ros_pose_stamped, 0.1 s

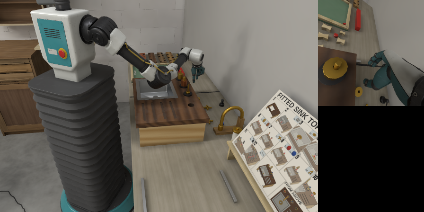R 518 -496 144, 0 -1 -100, 100 5 0, 45, tips 15 17 124, 24 77 125, 6 77 126, -10 40 66, -21 39 59. Base. Camera -819 -781 786, 78 32 -54, 38 -93 1
pose: {position: {x: 0.5176, y: -0.4959, z: 0.1442}, orientation: {x: 0.688, y: 0.726, z: -0.003, w: 0.001}}
gripper: {position: 0.0455}
thumb: {thumb_x: 0.0149, thumb_y: 0.0166, thumb_z: 0.1242}
index: {index_x: 0.0239, index_y: 0.0768, index_z: 0.1252}
middle: {middle_x: 0.0061, middle_y: 0.0773, middle_z: 0.1255}
ring: {ring_x: -0.0101, ring_y: 0.0405, ring_z: 0.0661}
little: {little_x: -0.0215, little_y: 0.0394, little_z: 0.0594}
base: {forward: 0.0000, left: 0.0000, turn_left: 0.000}

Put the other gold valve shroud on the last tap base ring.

pose: {position: {x: 0.4874, y: -0.5212, z: 0.0988}, orientation: {x: 0.576, y: 0.817, z: -0.003, w: 0.000}}
gripper: {position: 0.0452}
thumb: {thumb_x: 0.0155, thumb_y: 0.0164, thumb_z: 0.1249}
index: {index_x: 0.0238, index_y: 0.0770, index_z: 0.1259}
middle: {middle_x: 0.0060, middle_y: 0.0774, middle_z: 0.1255}
ring: {ring_x: -0.0101, ring_y: 0.0405, ring_z: 0.0662}
little: {little_x: -0.0209, little_y: 0.0387, little_z: 0.0586}
base: {forward: -0.0001, left: 0.0000, turn_left: 0.000}
